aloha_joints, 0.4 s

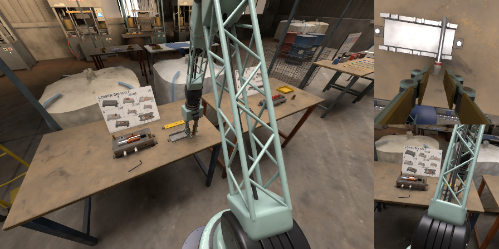R joints 13 40 121 1 20 -15, 662 -147 73, 0 1 -100, 2 -100 -1, 32. Torso joints 189. Base. Camera 56 174 775, 67 -32 -67, -43 -90 0
[0.233, 0.692, 2.105, 0.023, 0.348, -0.270, 0.18, 0.189, 0.000, 0.000, 0.000]

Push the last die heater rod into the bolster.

[0.229, 0.698, 2.109, 0.004, 0.333, -0.246, 0.18, 0.189, 0.000, 0.000, 0.000]
